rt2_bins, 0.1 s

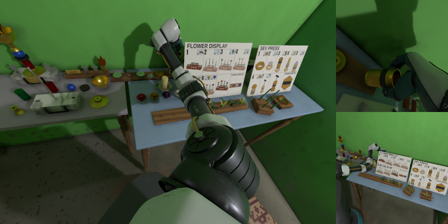R 442 -748 131, -38 -32 -87, 66 -75 -1, 47, tips 15 15 124, 24 77 125, 6 76 125, -9 40 61, -21 40 55. Base. Head -56 47. Camera 121 -88 521, 25 -55 -79, -82 -56 13

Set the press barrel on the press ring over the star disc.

0 134 138 144 131 129 141 170 128 128 128 128 128 128 128 128 128 128 128 128 128 128 128 128 128 128 128 128
